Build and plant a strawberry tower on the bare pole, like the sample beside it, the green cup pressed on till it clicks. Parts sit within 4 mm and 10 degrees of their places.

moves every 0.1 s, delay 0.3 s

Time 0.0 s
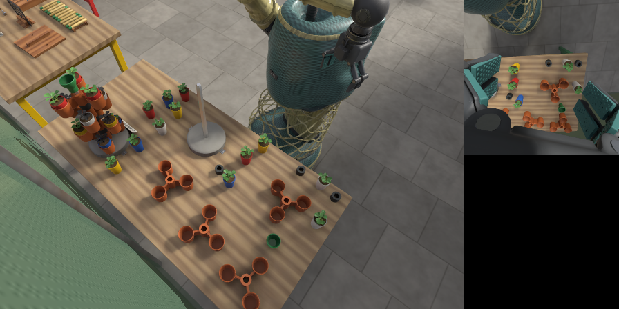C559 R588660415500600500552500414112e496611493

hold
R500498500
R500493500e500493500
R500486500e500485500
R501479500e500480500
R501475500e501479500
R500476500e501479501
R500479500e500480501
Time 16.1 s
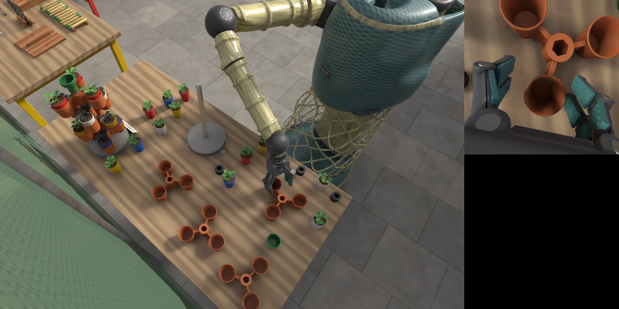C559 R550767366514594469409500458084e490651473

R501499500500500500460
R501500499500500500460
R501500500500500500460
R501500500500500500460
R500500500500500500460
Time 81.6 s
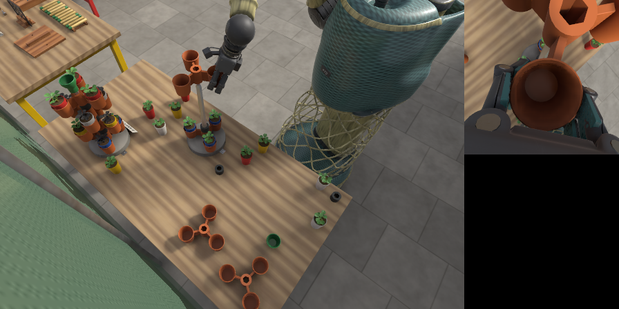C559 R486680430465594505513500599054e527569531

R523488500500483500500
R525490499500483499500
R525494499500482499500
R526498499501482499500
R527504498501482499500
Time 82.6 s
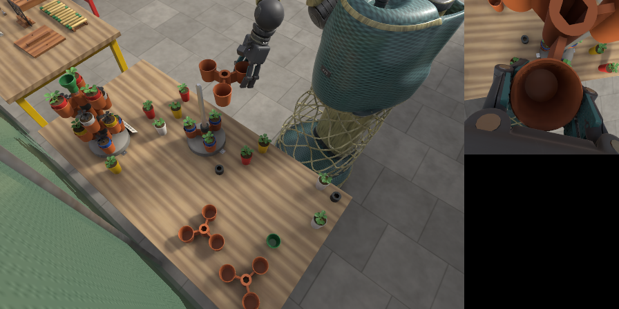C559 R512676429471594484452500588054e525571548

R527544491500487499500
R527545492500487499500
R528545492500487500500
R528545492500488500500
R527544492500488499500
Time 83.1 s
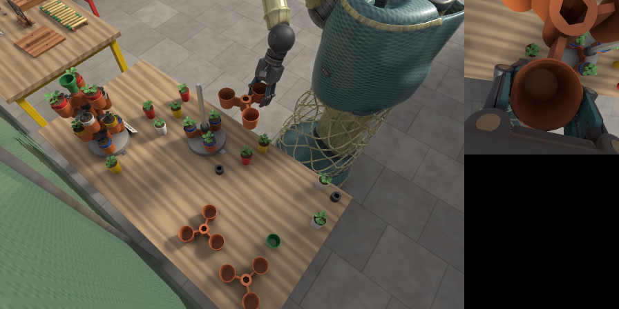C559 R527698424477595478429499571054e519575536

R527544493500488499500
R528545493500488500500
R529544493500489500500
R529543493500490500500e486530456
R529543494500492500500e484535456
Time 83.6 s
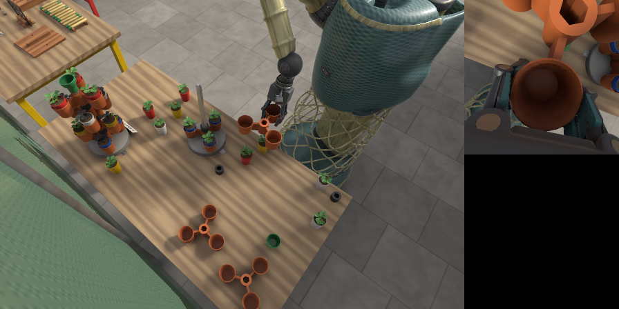C559 R543723421484595474414500552054e514581513

R531542495499495500500
R534540494
R537537494499502500500
R537534494498506500500
R537532494498510501500
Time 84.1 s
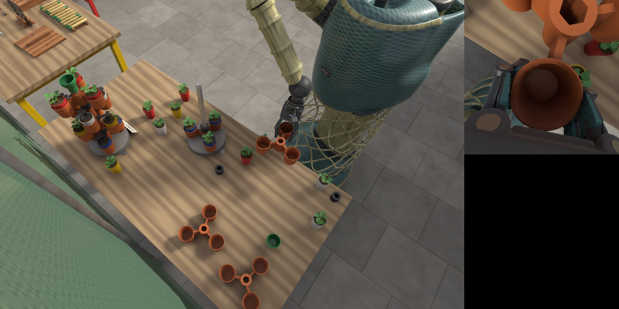C559 R560747417488595472408499538054e508598487

R535531495498512501500
R525531497498509501500
R514531498498505500500
R506529500499502500500
R502526501e501523487
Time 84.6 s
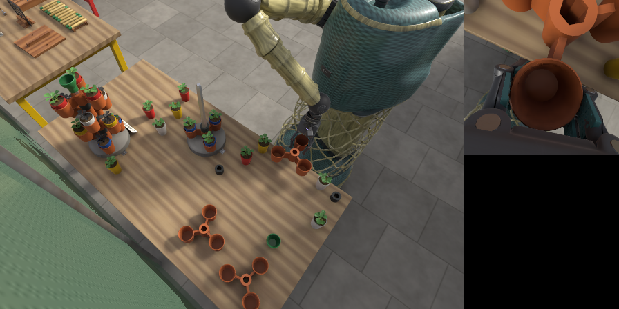C559 R579766414482594472415499552054e508624460

R500519500
R500512500
R500506501
R500502501500500500524
R500501500
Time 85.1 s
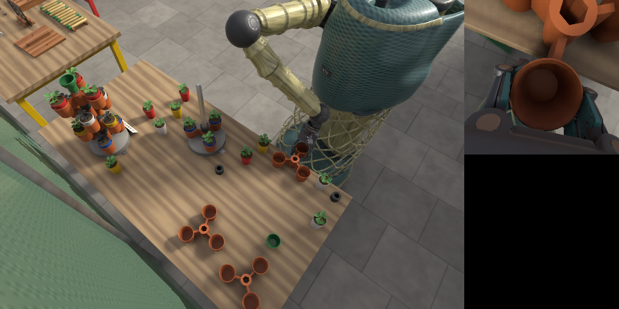C559 R582780414481594472416500555054e509641450

hold
hold
R500498500
R500492500
R500485500
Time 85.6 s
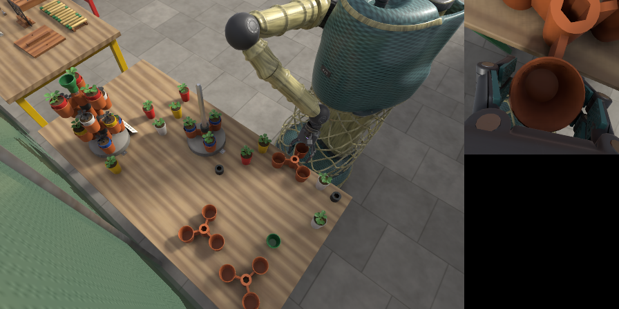C559 R582781414481594471416500555080e508643450

R500482500500501500500
R501481500
R500482500500501500500
R500484500500501500500
R500490500
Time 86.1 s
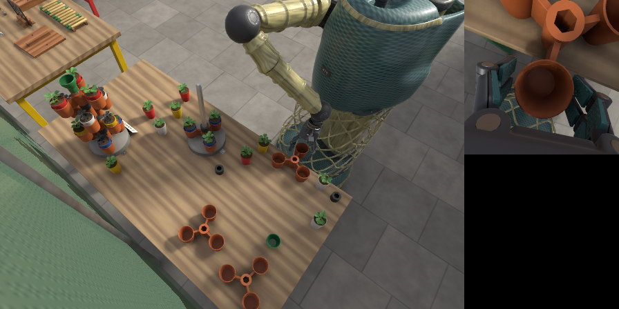C559 R582774414481594471417500555080e508638452

hold
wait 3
R500499499
R500499499500501500460
R500499499500501500460
R501499500500500500460
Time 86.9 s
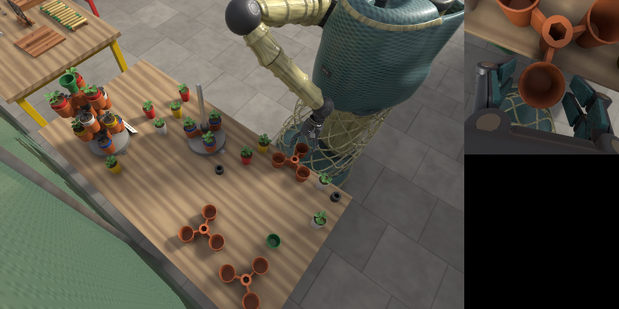C559 R582769414481594472417500556080e509632454

R501500500500500500460
R500500500500500500490
R500499500500500500490
R500499500500500500490
hold
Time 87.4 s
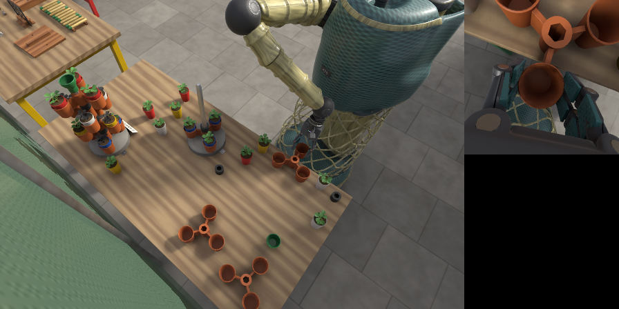C559 R582769413481594472418500557058e509632454

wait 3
R500488500e503487504
R498476500e503475511
R492468497500503500500e501469519
R483464493500506500500e499468526
R475462490500508500500e497466532
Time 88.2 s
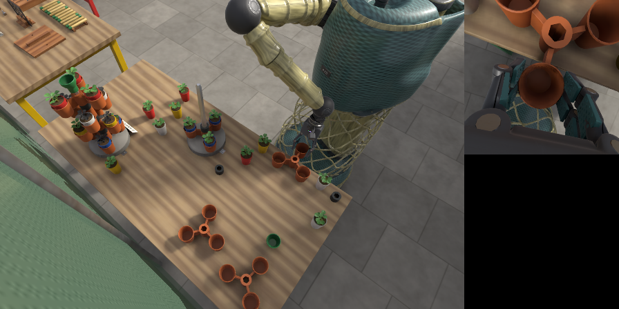C559 R582767413481594472418500557058e509629455

R470462489500510500500e496468535
R466463492500511500500e495471537
R465463496499511500500
R464463502500511500500
R463464508500511500500
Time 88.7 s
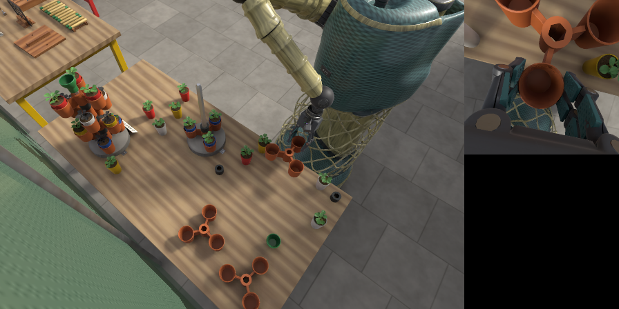C559 R571747410478594475425500566058e508611470

R462466511500511501500
R461469514500512501500
R461471517500513500500
R461472520500513500500
R464473525500513501500
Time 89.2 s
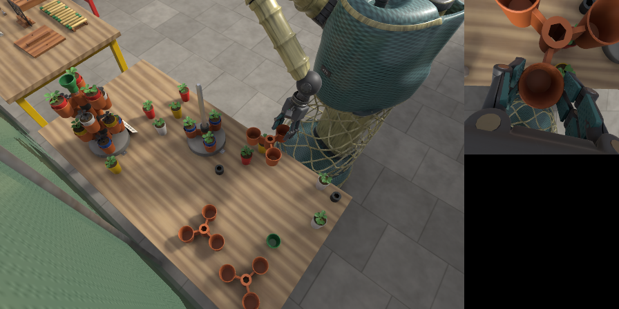C559 R551727411474594480441501581058e504598495

R468475527500513502500
R475479524500511502500
R482484519501508501500
R491492510501504501500
R497498503
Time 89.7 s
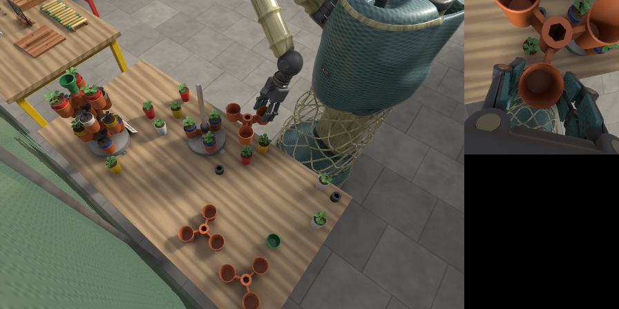C559 R530712424470594487463501593058e503592521

hold
hold
B500500501
B500500511
B500500528
